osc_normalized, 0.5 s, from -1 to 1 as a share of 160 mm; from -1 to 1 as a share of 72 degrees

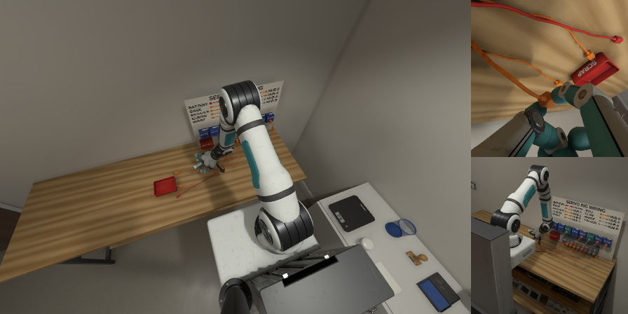R 559 202 101, 17 64 -75, 19 73 66, 36, tips 0 28 100, 14 -3 147, 16 20 108, -15 19 106, -12 -2 145. Camera 11 165 949, 53 -19 -83, -33 -95 0

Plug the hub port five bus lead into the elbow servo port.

[0.044, -0.767, 0.293, 0.000, -0.001, -0.397, 0.55, 0.000, 0.000, 0.000, 0.000, 0.000, 0.000, 0.000, 0.000, 0.000, 0.000, 0.000, 0.000, 0.000, 0.000, 0.000]
